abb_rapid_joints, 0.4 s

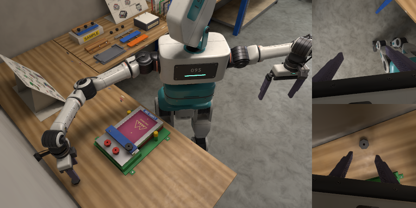R joints 77 66 -65 60 -101 99 -114, 481 -577 101, 0 1 -100, -96 -27 0, 67. L joints 157 78 -117 123 123 -115 49, 279 349 289, 0 0 -100, 0 -100 0, 128. Torso joints 376. Base. Camera 932 -223 1026, -66 3 -75, 7 100 -2
T_ROB_R: MoveAbsJ [77.0,66.2,-64.7,59.9,-100.8,98.9,-113.7], vmax, fine, tool0;
T_ROB_R: g_MoveTo 67.1;
T_ROB_L: MoveAbsJ [156.5,78.0,-116.8,122.8,123.1,-114.7,49.0], vmax, fine, tool0;
T_ROB_L: g_MoveTo 128.0;
Set_torso [375.8];
Set_base [0.0,0.0,0.0];

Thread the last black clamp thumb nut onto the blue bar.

T_ROB_R: MoveAbsJ [74.5,63.5,-66.2,52.1,-101.5,93.2,-141.7], vmax, fine, tool0;
Set_base [-0.2,0.0,0.0];
